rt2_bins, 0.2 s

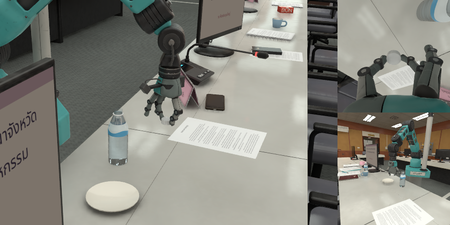R 256 435 160, 1 -1 -100, -97 -24 0, 25, tips 0 -21 121, 19 66 122, 0 19 123, -19 65 122. Camera 1225 -114 650, -80 46 -39, 48 88 5

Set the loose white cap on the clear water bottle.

0 111 109 159 129 128 144 231 128 128 128 128 128 128 128 128 128 128 128 128
